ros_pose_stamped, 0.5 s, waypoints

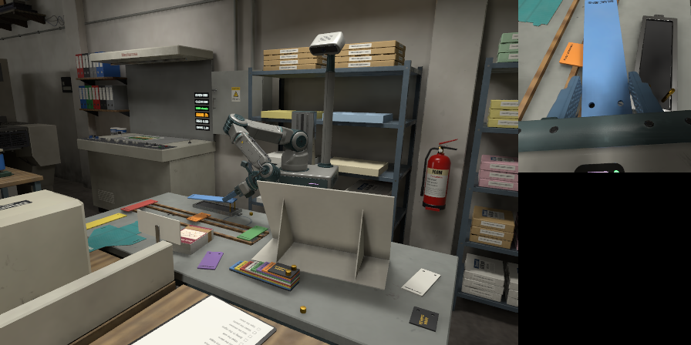R 566 -162 103, 5 -83 -55, -100 -6 0, 57. Base. Camera 1839 451 539, -91 -34 -23, -35 94 1
pose: {position: {x: 0.5658, y: -0.1620, z: 0.1034}, orientation: {x: 0.642, y: -0.603, z: 0.346, w: 0.323}}
gripper: {position: 0.0568}
base: {forward: 0.0000, left: 0.0000, turn_left: 0.000}

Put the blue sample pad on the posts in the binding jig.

pose: {position: {x: 0.4856, y: -0.1933, z: 0.0835}, orientation: {x: 0.556, y: -0.683, z: 0.299, w: 0.368}}
gripper: {position: 0.0447}
